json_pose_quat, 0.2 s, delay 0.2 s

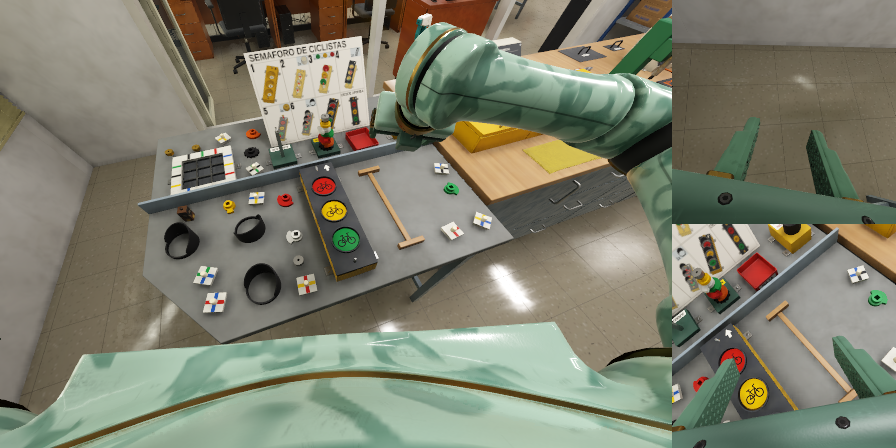R 474 -151 314, 63 -11 -77, -22 -97 -4, 90. L 176 720 78, 0 66 -75, 100 0 0, 46. Base. Camera 107 -5 589, 53 -3 -85, -6 -100 0
{"right": {"position": [0.474, -0.151, 0.314], "rotation": [0.021, 0.934, -0.112, 0.338], "gripper": 0.090}, "left": {"position": [0.176, 0.720, 0.078], "rotation": [0.248, -0.663, -0.662, -0.248], "gripper": 0.046}, "base": [0.000, 0.000, 0.000]}

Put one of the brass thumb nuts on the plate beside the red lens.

{"right": {"position": [0.474, -0.150, 0.314]}, "base": [-0.010, 0.075, -0.219]}
